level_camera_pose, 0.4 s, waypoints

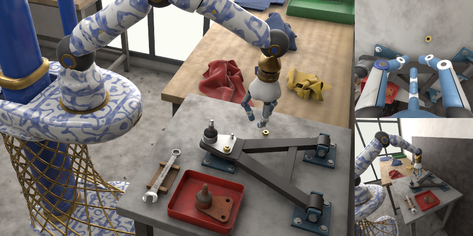R 248 702 876, -2 100 1, 89 2 -45, 25, tips 0 -20 147, 17 10 147, -18 10 146. Base. Camera 801, 0 62 78, 100 0 0
R562676469498600501589502455025t500500500i500500500m500500500 B500500500

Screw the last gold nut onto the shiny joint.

R570677475500600501596500528024t500501499m500501500
